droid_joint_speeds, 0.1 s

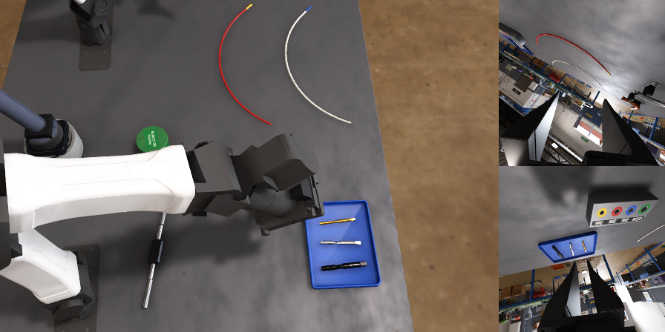R joints 12 -1 114 31 91 10, 424 -218 107, 58 11 -80, -5 99 9, 18. L joints -41 -22 133 46 37 -36, 303 351 124, 70 -45 -55, 29 89 -36, 75. Camera 341 -490 828, 4 45 -89, 100 -9 0

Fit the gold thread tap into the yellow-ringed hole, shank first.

[0.19, 0.94, -0.74, 0.10, 0.14, -0.06, 0.76, 0.00, 0.00, 0.00, 0.00, 0.00, 0.00, 0.00]
